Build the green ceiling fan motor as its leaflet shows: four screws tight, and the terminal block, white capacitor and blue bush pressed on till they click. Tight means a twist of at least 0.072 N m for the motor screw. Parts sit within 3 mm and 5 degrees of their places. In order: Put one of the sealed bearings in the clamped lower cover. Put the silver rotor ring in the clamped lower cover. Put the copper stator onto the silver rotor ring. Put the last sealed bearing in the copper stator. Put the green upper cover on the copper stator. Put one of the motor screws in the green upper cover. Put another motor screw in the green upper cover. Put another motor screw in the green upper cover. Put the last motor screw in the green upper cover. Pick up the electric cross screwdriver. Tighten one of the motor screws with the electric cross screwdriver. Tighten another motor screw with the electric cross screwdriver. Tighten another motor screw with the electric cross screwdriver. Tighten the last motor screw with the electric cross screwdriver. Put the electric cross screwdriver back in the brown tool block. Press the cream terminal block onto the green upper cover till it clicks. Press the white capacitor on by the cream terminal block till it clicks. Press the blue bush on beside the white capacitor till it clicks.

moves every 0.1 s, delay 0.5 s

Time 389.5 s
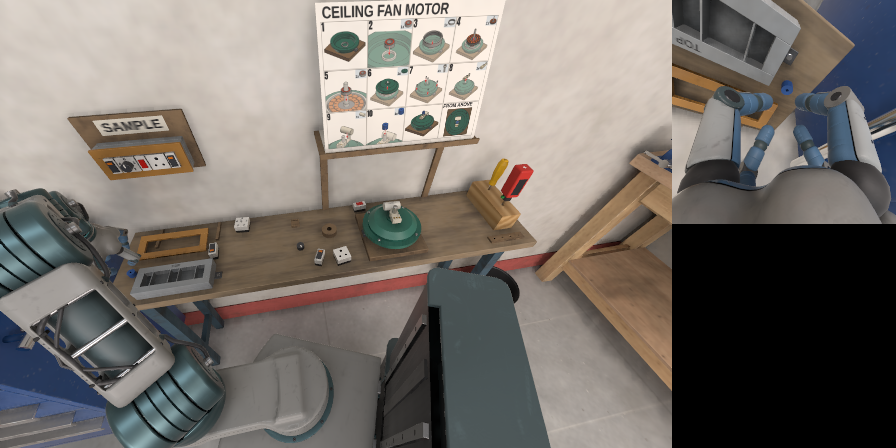C548 R347652356479595525403477506047t500467657i533500657m500533657r467500657e409561295 E422548

R499501500499497498500t500505500i496500500m500496500r505500500
R498503501498493497500
R498505502497489496500
R498506502496486495500t500506498i490500497m500490497r510500497
R497506502496484494500t500501500i500500501m500499500r501500500
R496507502495484494500i500500501
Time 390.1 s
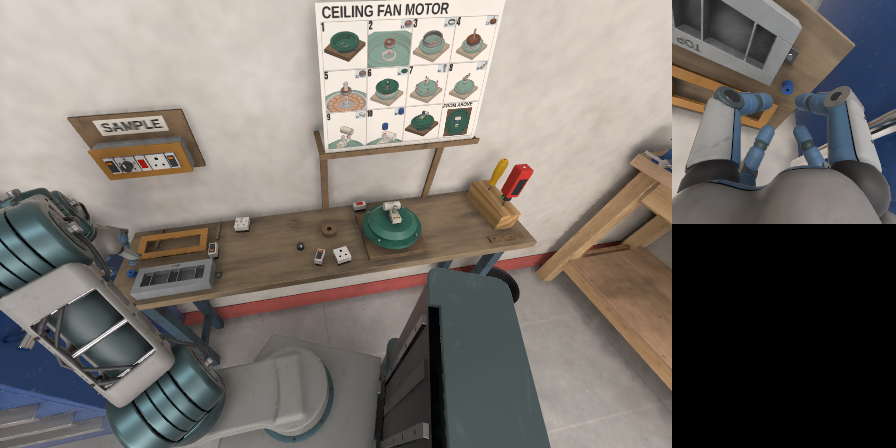C548 R347652356479595525403477506047t500467657i533500657m500533657r467500657e410561295 E422548

R496507502495484494500t500497501
R497507502495484494500m500502501
R497506502496485494500t500499500
R497507502497487495500
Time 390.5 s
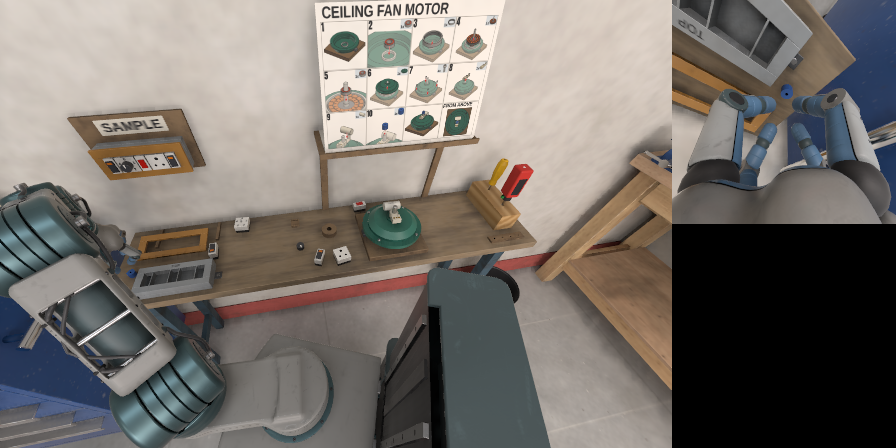C548 R346654357482597517402484490033t500474657i526500656m500526656r474500656e408563300 E422548

R498512501497491496500
R499516500498495498500
R499517500
R500515500
